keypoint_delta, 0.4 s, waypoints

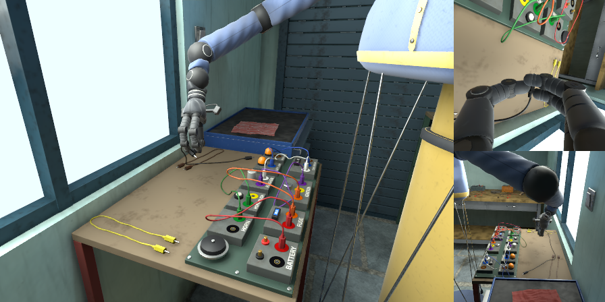R -105 313 809, -2 80 -60, -22 -59 -78, 0, tips 0 -10 159, 15 0 157, -15 18 161. Base. Camera 453, 0 36 93, 100 -1 0

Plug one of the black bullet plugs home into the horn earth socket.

R467499413430490503442490502t500519486i500489492m500476486 B500500500
